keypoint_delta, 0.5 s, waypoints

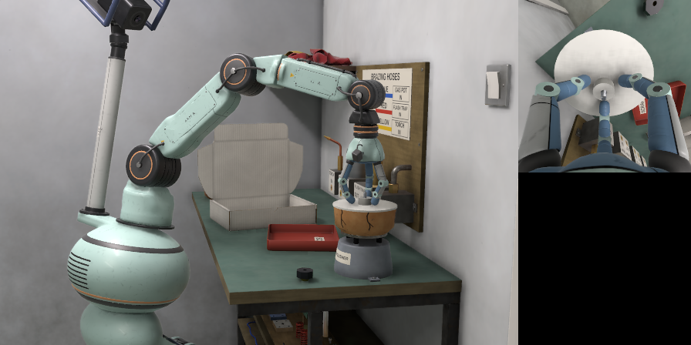R 260 291 1561, 1 100 1, -62 0 78, 47, tips 0 -32 147, 27 16 146, -28 16 146. Base. Camera 477, 0 15 99, 100 0 0

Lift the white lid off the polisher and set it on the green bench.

R500499500484501520515501481t500513500i490494500m511494500 B500500500
